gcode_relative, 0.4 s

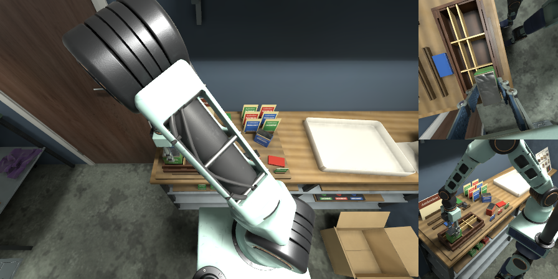R 368 307 935, 0 -1 -100, -100 0 0, 49. Base. Head 0 55. Camera -8 135 1581, 57 0 -82, 0 -100 0

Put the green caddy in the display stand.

G91 G1 X0.3 Y-0.4 Z-25.7 A0.0 B0.0 C0.0 S40.4
